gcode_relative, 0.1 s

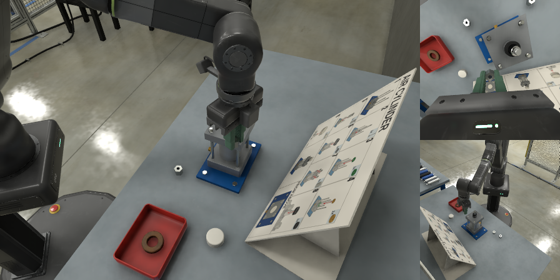R 628 -213 173, 0 0 -100, 84 54 0, 18. Base. Camera 501 -616 660, 12 64 -76, 97 -23 -4

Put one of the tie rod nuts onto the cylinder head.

G91 G1 X4.8 Y7.1 Z4.7 A0.4 B0.0 C8.4 S0.0
